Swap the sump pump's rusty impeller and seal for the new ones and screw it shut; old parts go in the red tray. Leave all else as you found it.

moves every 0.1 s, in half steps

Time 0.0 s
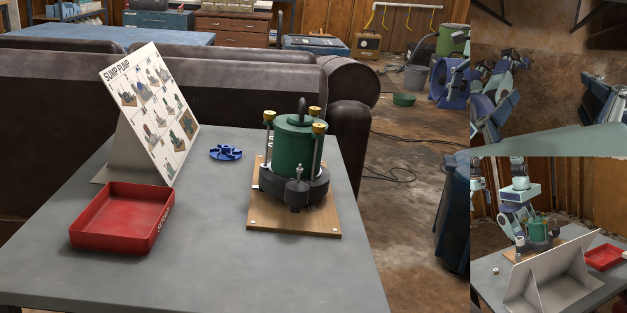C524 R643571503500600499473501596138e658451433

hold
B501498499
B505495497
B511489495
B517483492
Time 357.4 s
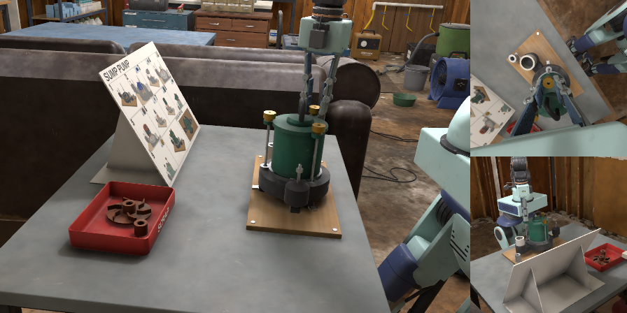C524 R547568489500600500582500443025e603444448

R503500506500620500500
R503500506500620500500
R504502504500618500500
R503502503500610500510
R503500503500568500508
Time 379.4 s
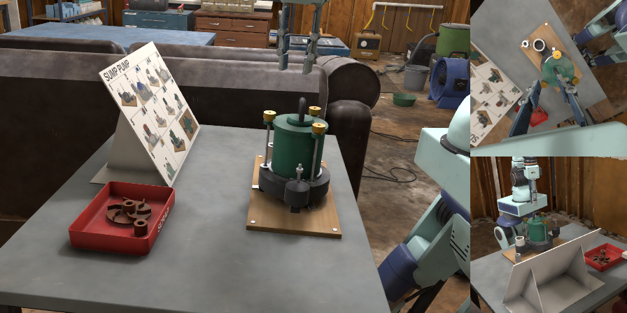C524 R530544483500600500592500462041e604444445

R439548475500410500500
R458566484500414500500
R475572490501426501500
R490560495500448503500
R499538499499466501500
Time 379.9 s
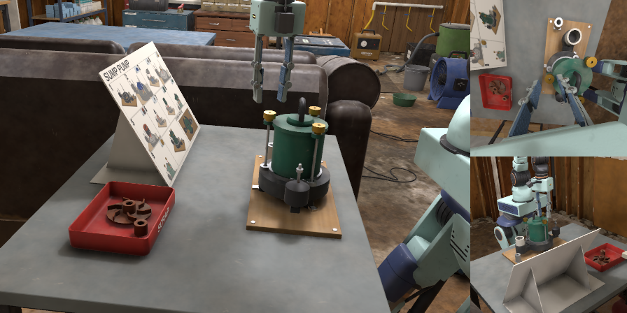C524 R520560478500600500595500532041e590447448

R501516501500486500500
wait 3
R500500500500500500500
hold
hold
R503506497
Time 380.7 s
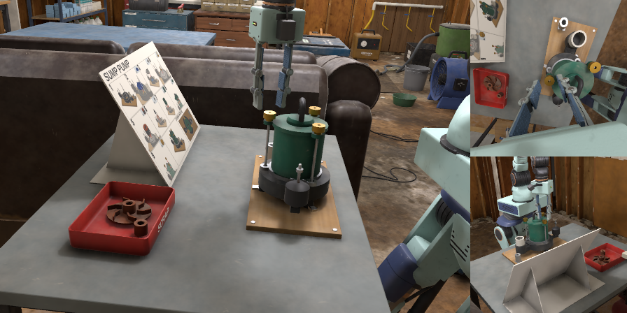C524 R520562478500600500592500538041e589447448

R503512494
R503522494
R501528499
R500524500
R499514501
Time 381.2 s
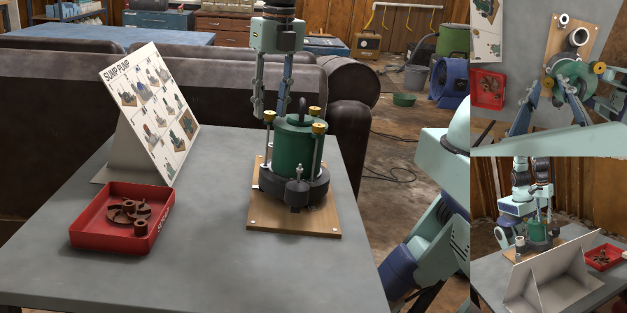C524 R520568477500600500593500538041e587448449

hold
hold
R500500500500500500473
hold
hold
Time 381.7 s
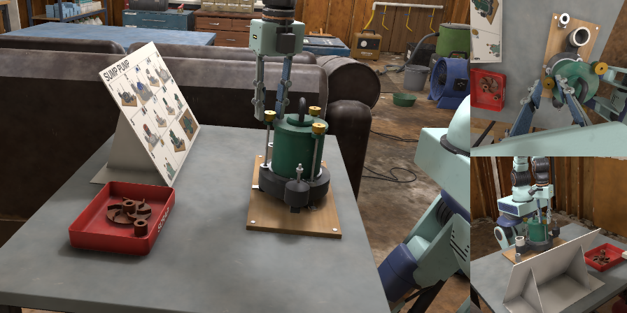C524 R520569477500600500593500538029e587448449

hold
hold
hold
hold
hold
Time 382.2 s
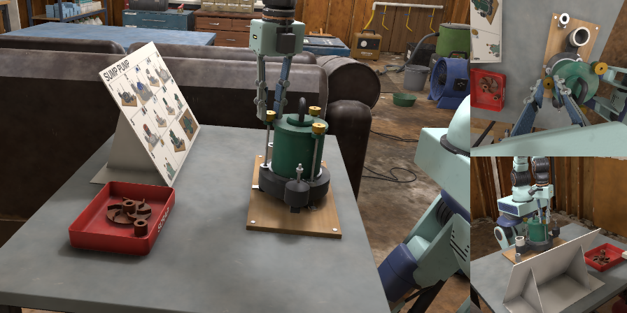C524 R520569477500600500593500538025e587448449

R500500500499516501500
R500500500500530503500
R500500500501536501500
R500500500499538501500
R500500500499538501500
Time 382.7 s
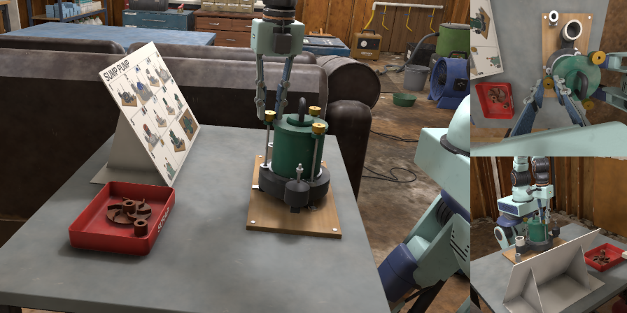C524 R521569477500600500599500514025e587448448

R500500500499538501500
R500500500500538500500
R500500500500540500500
R500500500500540500500
R500500500500536500500
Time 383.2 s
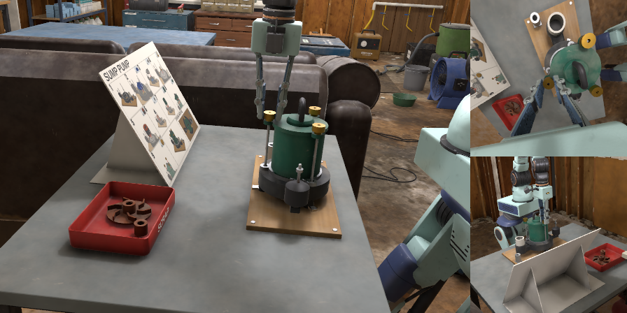C524 R521569477500600500598500480025e586448447

R500500500501524501500
hold
hold
R500500500499502501517
hold
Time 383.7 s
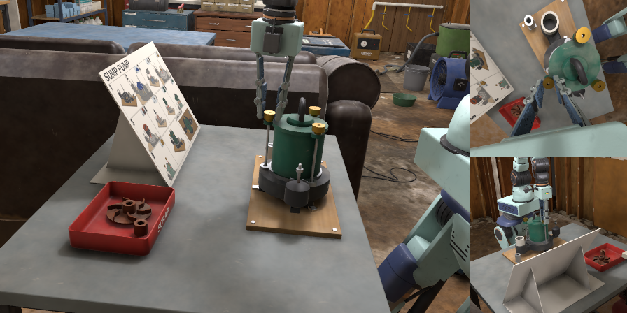C524 R521569477500600500595500470027e586448447

R500500500500502500500
hold
R500494500
R500470500
R497442500
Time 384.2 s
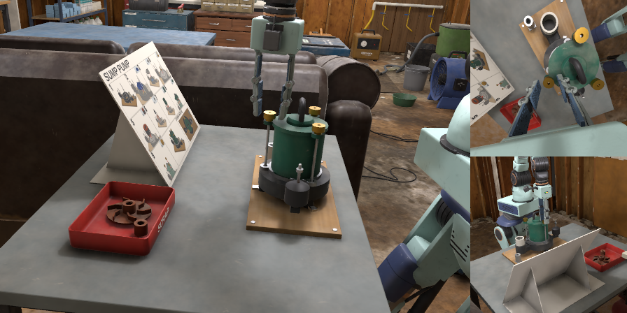C524 R520566477500600500595500469042e588448446

R487420498
R473412497500500500540
R452422495500500500540
R438438494499500499540
R443462497499500499540
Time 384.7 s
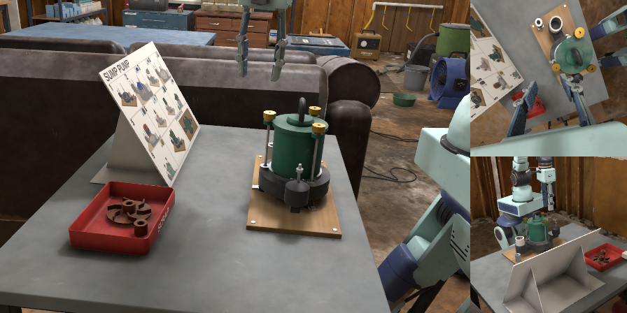C524 R511545477500600500595500469064e589447445

R458478498500500500536
R479490498
hold
hold
hold
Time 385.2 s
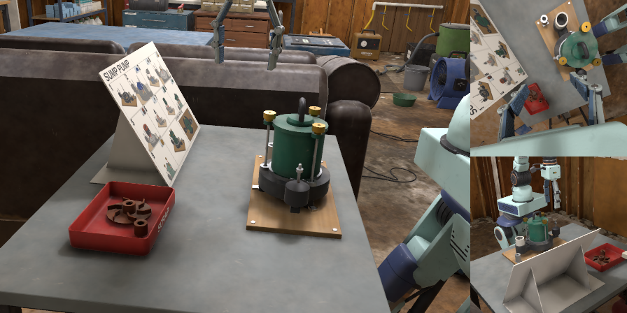C524 R505542476500600500595500469099e585449446

hold
hold
hold
hold
hold
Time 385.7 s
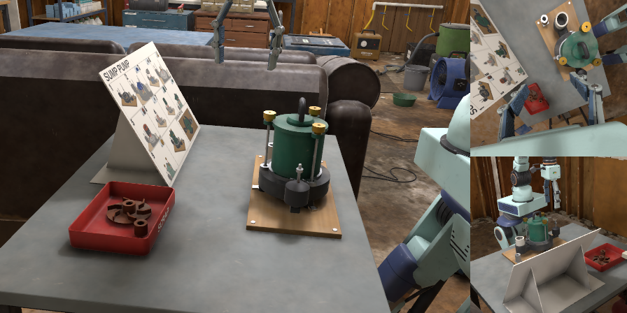C524 R506542476500600500595500469099e585449446

done
